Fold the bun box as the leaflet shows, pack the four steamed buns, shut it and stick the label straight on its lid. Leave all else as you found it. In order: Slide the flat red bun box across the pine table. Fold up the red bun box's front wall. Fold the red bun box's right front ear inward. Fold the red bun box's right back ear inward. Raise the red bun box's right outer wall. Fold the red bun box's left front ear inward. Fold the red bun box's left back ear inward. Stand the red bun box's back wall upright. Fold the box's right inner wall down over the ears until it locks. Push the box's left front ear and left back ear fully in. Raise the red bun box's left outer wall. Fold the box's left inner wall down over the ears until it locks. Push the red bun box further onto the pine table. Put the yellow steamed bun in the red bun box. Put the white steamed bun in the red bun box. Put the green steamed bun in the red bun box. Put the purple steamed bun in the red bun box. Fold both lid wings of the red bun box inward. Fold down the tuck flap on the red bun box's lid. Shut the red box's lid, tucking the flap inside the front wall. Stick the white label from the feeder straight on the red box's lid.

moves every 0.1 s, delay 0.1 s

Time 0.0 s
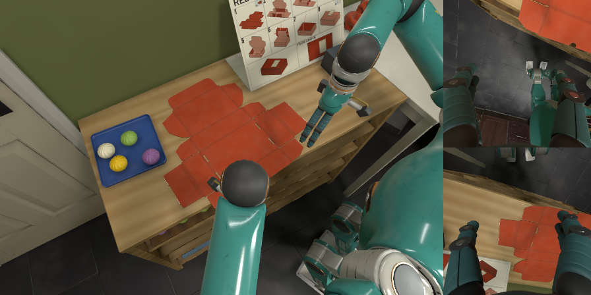C561 R561651351500600500433500426126t500425646i512574647m488574647e607606408 L504652286500600500567500574126t500575645i512426647m488426647e497608212

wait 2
R500501500 L500501500
Re501498500 Le501495499
Re501495500 Le501492498
Re501494500 Le501490498
Re501494501 Le501489498
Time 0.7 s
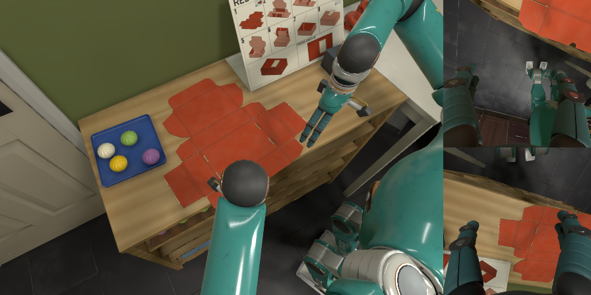C561 R561651351500600500433500426126t500425646i512574647m488574647e607605408 L504652286500600500567500574126t500575645i512426647m488426647e497607212

R500501500e501493501 Le501488498
Re502491500 Le501486498
Re502490500 Le502484498
R501501500e502490500 Le502482499
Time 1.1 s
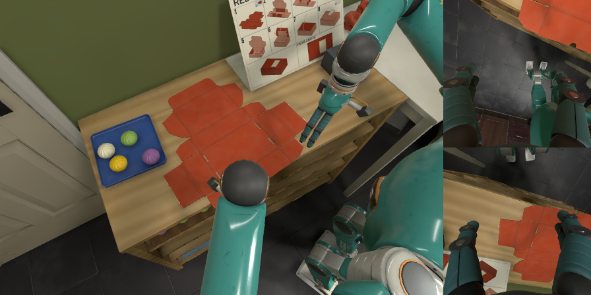C561 R561651351500600500433500426126t500425646i512574647m488574647e608602408 L504652286500600500567500574126t500575645i512426647m488426647e498601211

Re502489500 Le501481499
R500501500e503487499 L500501500e501479500
Re503487499 Le501478501
Re503487498 Le501477501
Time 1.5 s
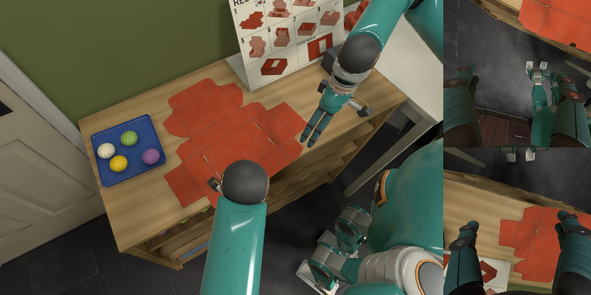C561 R561651351500600500432500426126t500425646i512574647m488574647e609595408 L504652286500600500567500574126t500575645i512426647m488426647e498590211

Re503486498 Le501476502
Re504486497 Le501477503
R501501499499500500500e504486496 Le500478503
Re505485495 L500500500e501477504
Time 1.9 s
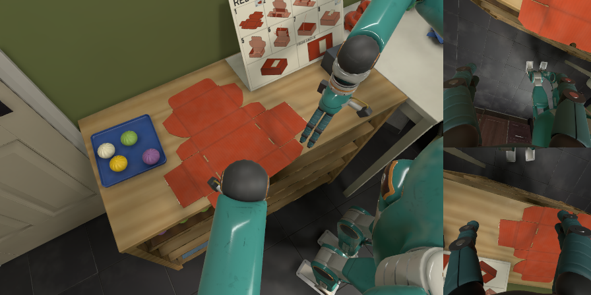C561 R561652351500600500432500426126t500425646i512574647m488574647e610589406 L504653286500600500567500574126t500575645i512426647m488426647e499581212

R500500500e505484494 Le501477505
Re505485493 L501500500e501479505
R500499500e505486492 L501499500e502480505
Re505488492 Le502483505
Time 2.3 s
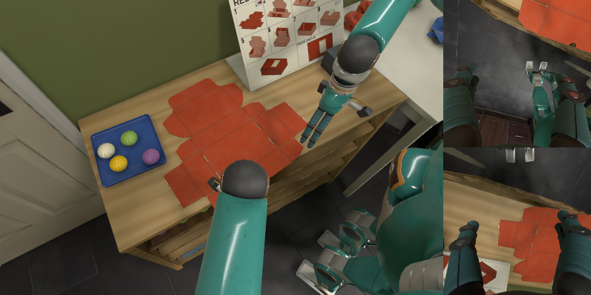C561 R561651351500600500432500426126t500425646i512574647m488574647e612584404 L504653286500600500567500574126t500575645i512426647m488426647e499573214

Re504490493 L500499500e502486504
R500499500e504491494 Le502489503
Re503493495 L500499500e502492502
Le502493500
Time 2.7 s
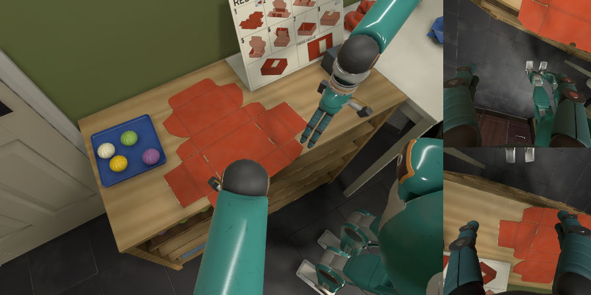C561 R561652351500600499432500426126t500425646i512574647m488574647e614580401 L504653286500600500567500574126t500575645i512426647m488426647e500567216

R500499500
hold
hold
hold
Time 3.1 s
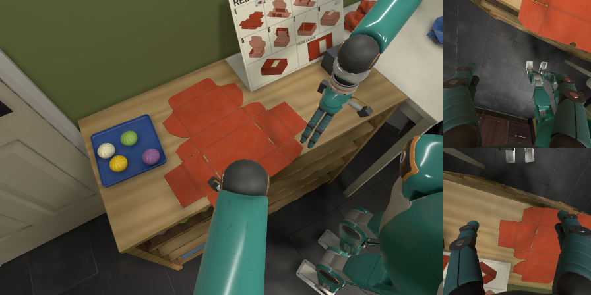C561 R561652351500600499432500426126t500425646i512574647m488574647e615578400 L504653286500600500567500574126t500575645i512426647m488426647e500565216

hold
hold
hold
B499503497
B497508492
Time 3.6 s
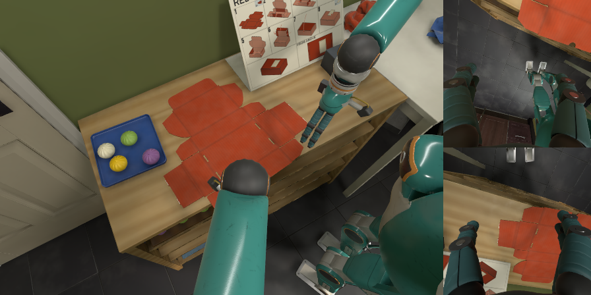C561 R561651351500600499432500426126t500425646i512574647m488574647e615578400 L504652286500600500567500574126t500575645i512426647m488426647e500565216

B495513487
R499499498 L499499498 B494517482
B493521478
B491525474
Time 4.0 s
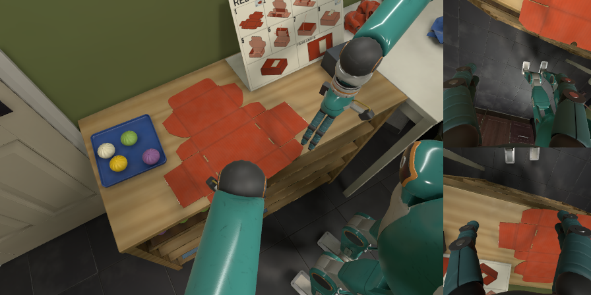C561 R562651348500600499430500429126t500425646i512574647m488574647e617578396 L503652285500600500570500572126t500575645i512426647m488426647e496565216

B490529470
B489532467
B488534464
B488536463
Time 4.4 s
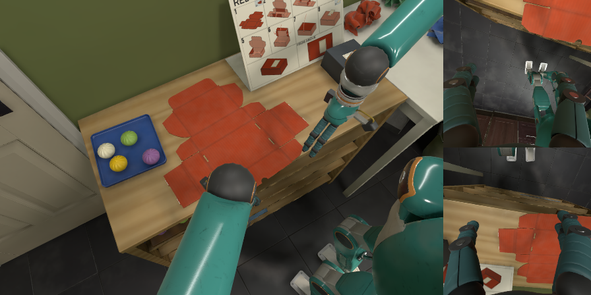C561 R563651341500600499424499435126t500425646i512574647m488574647e622578384 L498652284500600500576500565126t500575645i512426647m488426647e486565215

B488537461
B487538461
B487538461
B487537461
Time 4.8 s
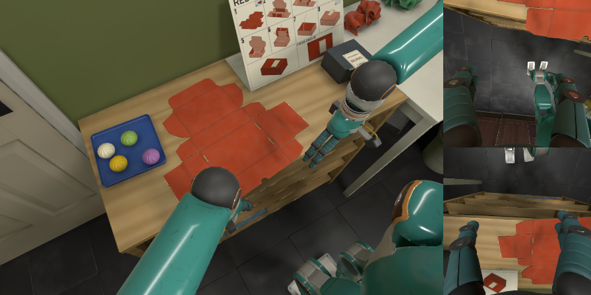C561 R563651331500600500416500446126t500425646i512574647m488574647e628578363 L492652283500600500584500555126t500575645i512426647m488426647e469565216

B488536462
B489534464
B489532467
B490529470
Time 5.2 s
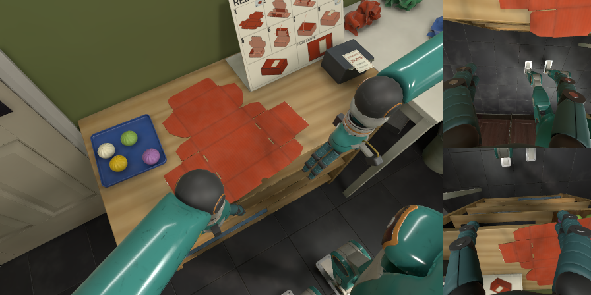C561 R563651322500600500410500456126t500425646i512574647m488574647e631578347 L486652282500600500589500545126t500575645i512426647m488426647e456565219

B491526474
B492521478
B494517482
B496513486
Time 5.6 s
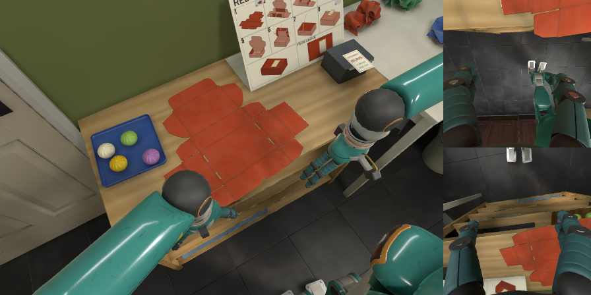C561 R562651317500600500408500462126t500425646i512574647m488574647e631578339 L483652282500600500592500539126t500575645i512426647m488426647e449565220

B497508491
hold
R501500500
hold
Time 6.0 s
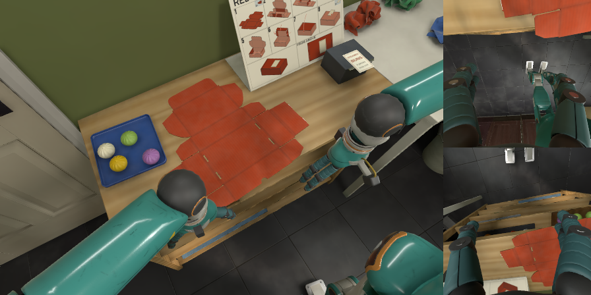C561 R561651315500600500407500465126t500425646i512574647m488574647e631578335 L481652282500600500593500536126t500575645i512426647m488426647e446565222

hold
hold
hold
hold
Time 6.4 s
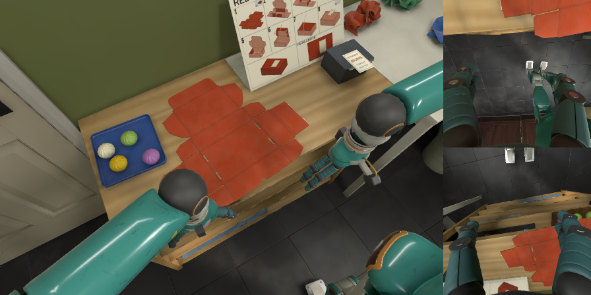C561 R561651315500600500407500464126t500425646i512574647m488574647e632578335 L481652283500600500593500536126t500575645i512426647m488426647e447565222

hold
Lt500501499i500499499m500499499
Lt500508496i500492496m500492496
Lt500517489i500482490m500482490
Lt500523483i500476485m500476485
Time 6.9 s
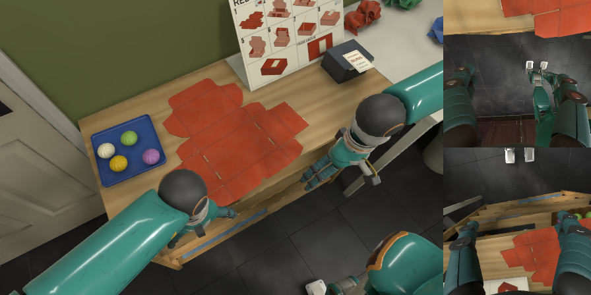C561 R561651315500600500407500464126t500425646i512574647m488574647e631578335 L481652283500600500593500536126t500580643i512422644m488422644e446565222

Lt500519484i500479486m500479486
hold
hold
hold
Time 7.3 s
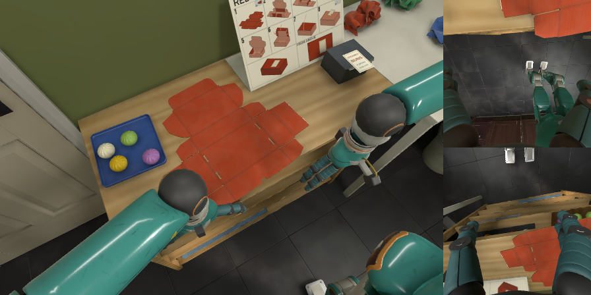C561 R562651315500600500407500464126t500425646i512574647m488574647e631578335 L482652283500600500593500536126t500601626i512398630m488398630e446565222

hold
R490504520504502502500t500502501i500499501m500499501 L499504520503498501500
R479508541507503505500t500507503i500495502m500495502 L497509540506496502500
R475510550509504506500t500503501i500497501m500497501 L497512549508495502500
R476510550509504506500t500511503i500491502m500491502 L497511550508494502500
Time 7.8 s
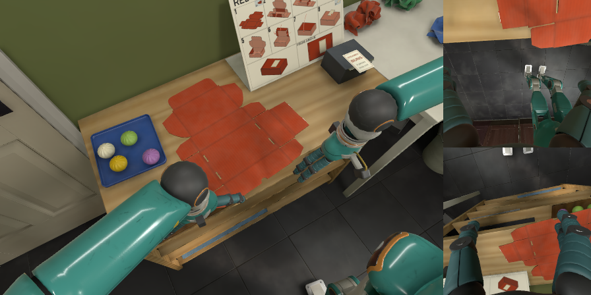C561 R557653323496600505406498467126t500427647i512573648m488573648e630580335 L481654291498600504592500539126t500601626i512398629m488398629e447566228

R475509548509504506500t500500499i500501499m500501499e487506500 L497509548508495502500e509506531
R475509549510504506500t500507502i500494502m500494502 L497510547508495502500e510506530
R475508549510504506500t500496497i500502498m500502498 L497510548509495502500e511509529
R476510549510504506500t500501500i500498500m500498500 L497511549509495502500e512512529
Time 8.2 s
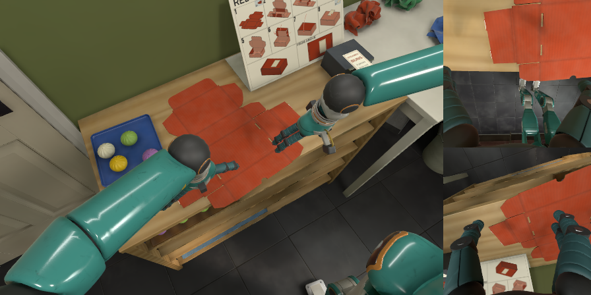C561 R544657347488597520404493473115t500434648i512567649m488567649e623584335 L479659315494598516588498547126t500601626i512398629m488398629e451571245

R475509549510504506500t500512502i500491502m500491502 L497510549509495502500e513512529
R475510549510504506500t500501498i500499498m500499498 L497511547508494502500
R475510549510504507500i500501498m500501498 L496511547508495502500
R474508549510504507500t500497498i500503498m500503498 L497509549509495502500
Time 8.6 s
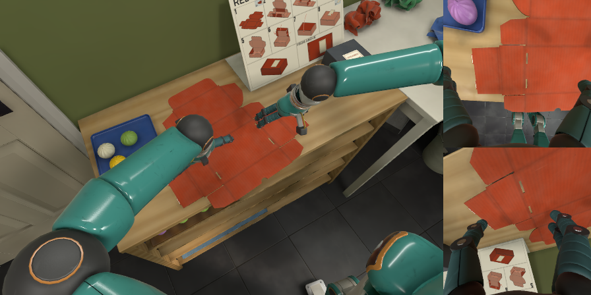C561 R534661366482593532403489477105t500440649i512562649m488562649e616589334 L477664333490596526585495553126t500601626i512398629m488398629e456576255

R474509549510504506500t500513501i500492501m500492501 L497511548508495503500
R476509546509503506500t500504500i500498500m500498500e464517486 L497510545508495502500
R485505529506502504500t500496499i500501499m500501499e476510489 L498506528505497501500
hold
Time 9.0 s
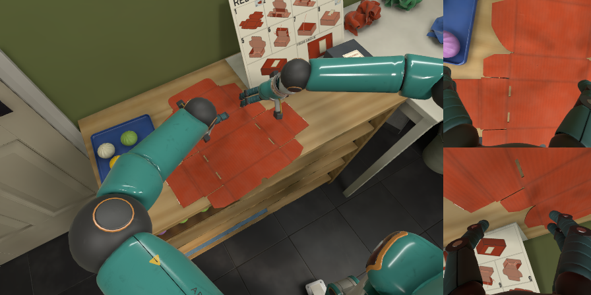C561 R523665386476586544403483481099t500443647i512560648m488560648e602597329 L475668354485592536581491558126t500601626i512398629m488398629e464583267

L500501499
hold
hold
hold
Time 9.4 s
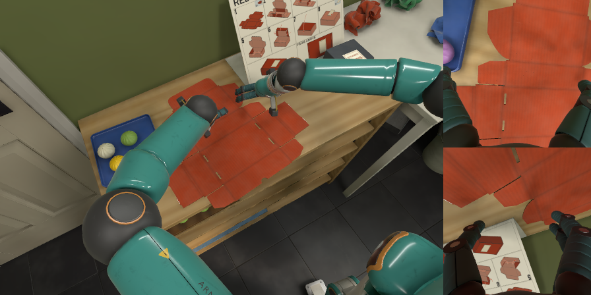C561 R522665389475585546403482481111t500435646i512564647m488564647e600598328 L475668356484591537581490558126t500601626i512398629m488398629e465584268

L499500500
hold
hold
hold
R500515501 L501516500
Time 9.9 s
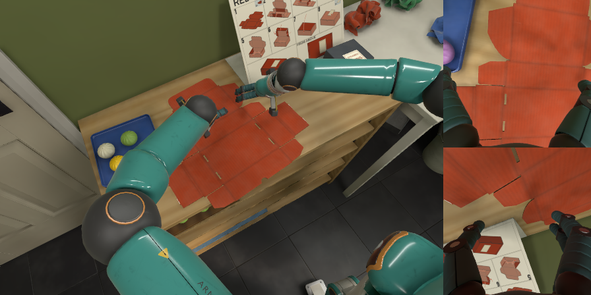C561 R522665389475585547403482481111t500435646i512564647m488564647e600598328 L475668356484591537581490558126t500601626i512398629m488398629e465584268

R501528501 L501530500
R501530500500499500500 L501532499
R500520501 L500521500
R501514500 L501515500
